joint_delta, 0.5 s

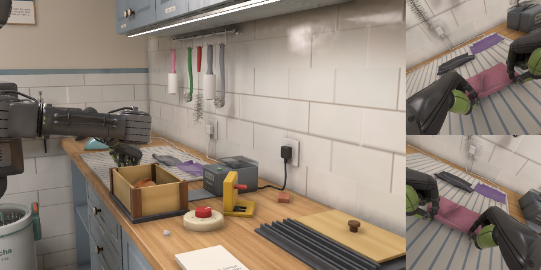R joints 82 13 -95 103 -139 78 -69, 485 74 34, 4 29 -96, 99 -15 0, 0, tips 16 41 123, 16 55 124, 7 45 63, -11 43 56, -22 42 51. L joints 67 60 -75 111 61 -52 52, 503 191 33, -5 -28 -96, -99 16 0, 0, tips 17 -40 123, 16 -54 124, 7 -45 63, -10 -43 56, -22 -42 51. Torso joints 436. Base. Camera -85 -1236 406, 56 81 -17, 82 -57 -1

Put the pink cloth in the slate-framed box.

Rt501513495i502489495m500500500r500500500l501499501 L500500500500500500500514t498514501i499486501m500502508r500502508l501503506 B500500500
